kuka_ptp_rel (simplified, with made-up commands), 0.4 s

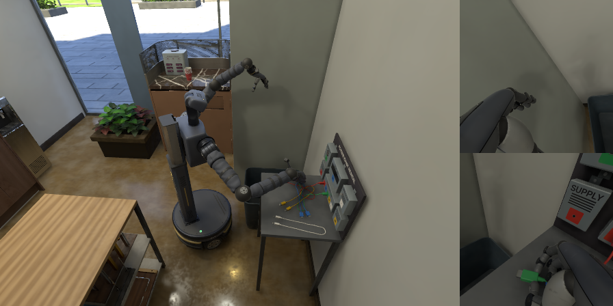R joints 22 70 -16 85 87 -55 15, 561 -475 23, 8 42 -91, 98 -18 0, 4, tips 18 32 107, 20 59 109, 6 44 67, -10 40 59, -21 41 53. L joints 126 14 -79 56 83 -98 41, 605 83 449, 0 0 -100, -100 0 0, 96, tips 15 12 123, 21 -106 124, 4 -106 125, -13 -107 122, -28 -104 102. Torso joints 569. Base. Camera -274 -1276 1142, 32 71 -63, 90 -43 -3

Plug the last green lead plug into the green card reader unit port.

R: PTP_REL {A1 0.44, A2 4.78, A3 -0.56, A4 10.33, A5 -17.76, A6 -0.81, A7 35.31}
R: GRIP(0.0)
R: SET_thumb({thumb_x -0.1, thumb_y 1.0, thumb_z -0.4})
R: SET_index({index_x -0.2, index_y -0.9, index_z -1.3})
R: SET_middle({middle_x 0.0, middle_y 1.1, middle_z -2.4})
R: SET_ring({ring_x 0.1, ring_y 1.0, ring_z -1.2})
R: SET_little({little_x -0.2, little_y 0.5, little_z -1.4})
